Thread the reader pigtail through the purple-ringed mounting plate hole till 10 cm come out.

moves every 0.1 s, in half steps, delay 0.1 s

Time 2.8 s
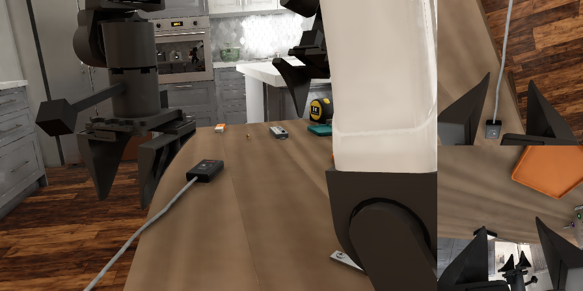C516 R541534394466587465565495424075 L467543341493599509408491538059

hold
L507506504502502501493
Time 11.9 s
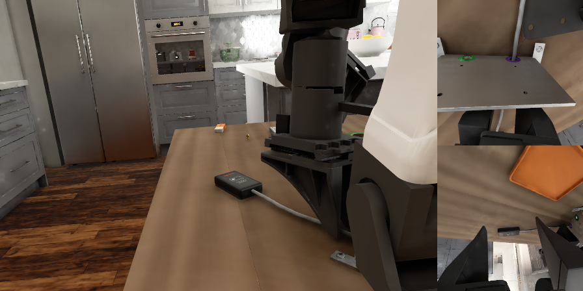C516 R541534394466587465566495425075 L532551333496600497421495439028

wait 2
L503496495498500499500
L496480502500500500500
L488458516503500499500
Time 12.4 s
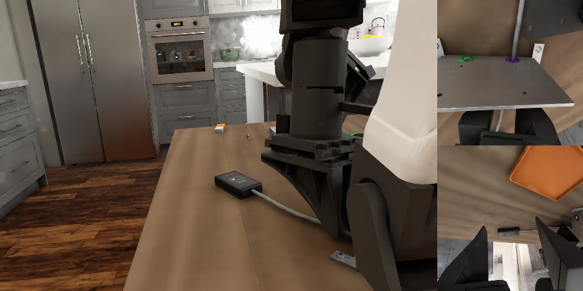C516 R541534394466587465566495425075 L532551332496600496421494439028

L478438533503502502500
L470428542502500501500
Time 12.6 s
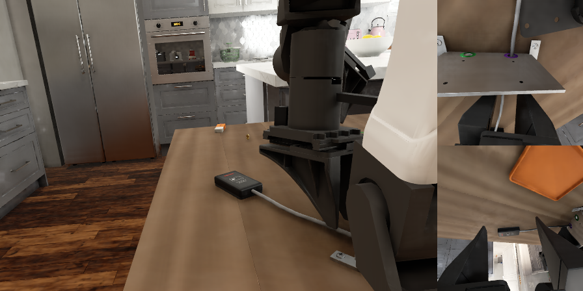C516 R541534394466587465566495425075 L530547333495600496420494440028

L464430541499500502500
L461438537
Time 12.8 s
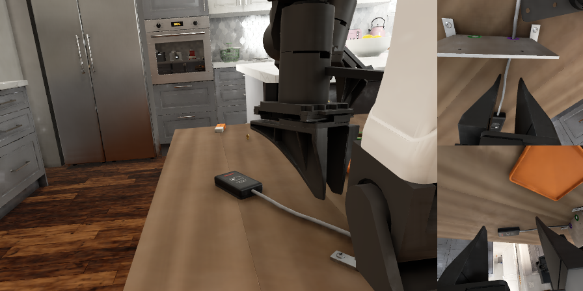C516 R541534394466587465566495425075 L528541338495600497420494440028

L468450530
L475462522
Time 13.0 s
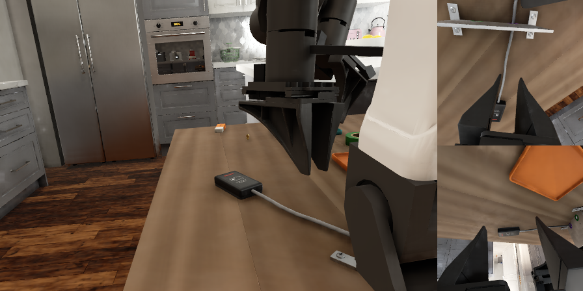C516 R541534394466587465566495425075 L524535341495600496420494440028

L485478514
hold
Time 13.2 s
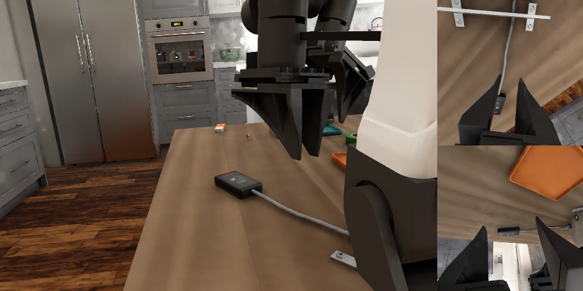C516 R541534394466587465566495425075 L523532343495600496420494440028

hold
hold
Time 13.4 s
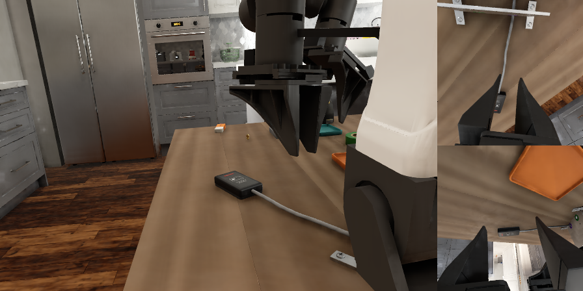C516 R541534394466587465566495425075 L522532343495600496420494440028

hold
hold
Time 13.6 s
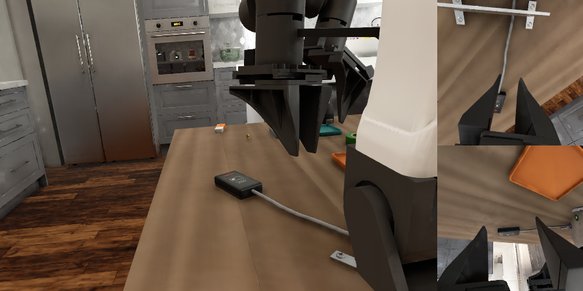C516 R541534394466587465566495425075 L522532343495600496420494440028

hold
hold
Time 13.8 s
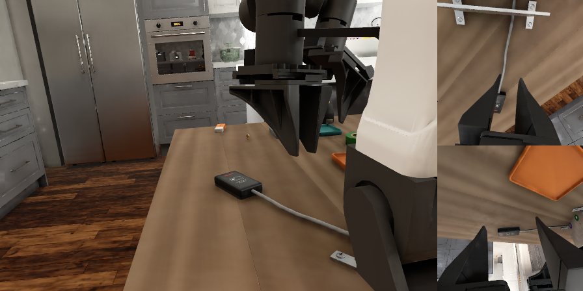C516 R541534394466587465566495425075 L522532343495600496420494440028

hold
hold
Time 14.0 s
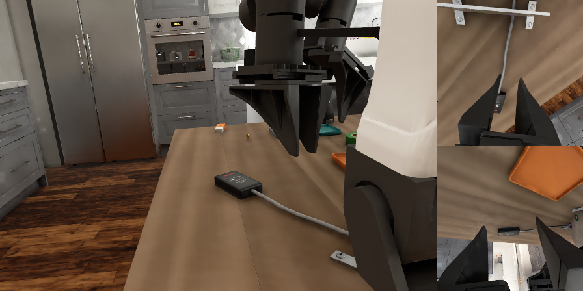C516 R541534394466587465566495425075 L522532343495600496420494440028

done
